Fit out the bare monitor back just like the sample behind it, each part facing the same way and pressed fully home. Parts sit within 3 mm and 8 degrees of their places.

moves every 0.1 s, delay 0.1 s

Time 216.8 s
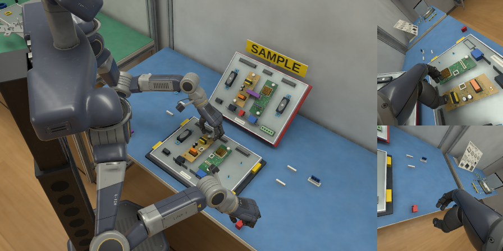C547 R547758387500600500599500514028t515525624i524568625m506569625r490541566l479539559e456708339 L525770492500600500418500557040t515481624i524426625m506425625r490460566l479461560e433737527

L491499553500497500500e486500506
L490500553500496500500
L489501553500496501500
L488500553500497501500
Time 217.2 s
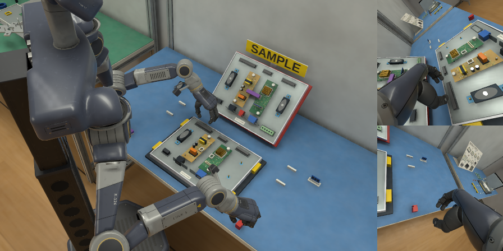C547 R547758388500600500599500514028t515525624i524568625m506569625r490541566l479539559e456708339 L521769516501600500415501553040t515481624i524426625m506425625r490460566l479461560e426737529

L487499552500497500500
L485500552501497500500
L484500552501497500500
L483500551500497500500e494494515
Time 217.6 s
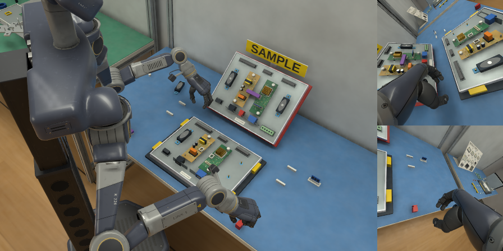C547 R547758388500600500599500514028t515525624i524568625m506569625r490541566l479539559e456708339 L515770539500600500413500549040t515481624i524426625m506425625r490460566l479461560e422737532

L482500550500497500500e494493516
L481500550500496500500e495492515
L480499550500496501500
L478500549500497501500
